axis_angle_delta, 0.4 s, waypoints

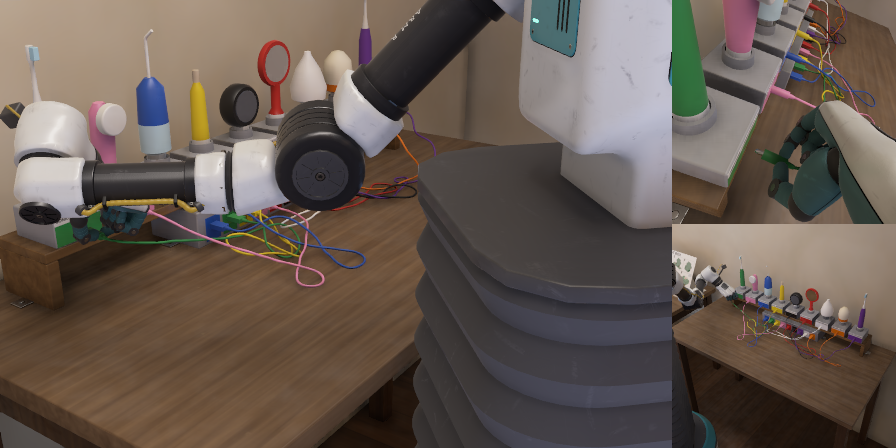R 488 -477 96, 23 -25 -94, -74 -67 0, 0, tips 18 33 107, 19 53 110, 7 45 62, -10 44 55, -22 42 50. Base. Camera 329 592 533, -14 -92 -38, -99 15 -1

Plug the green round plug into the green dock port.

position: 0.4 -0.6 0.1; rotation: 0.35 0.49 0.80 3.2; gripper: 0.0; thumb: 0.1 1.1 -0.6; index: 0.3 -1.3 -0.9; middle: 0.0 0.0 0.0; ring: -0.1 0.0 0.0; little: 0.1 0.0 0.0
base: 0.0 0.0 0.0
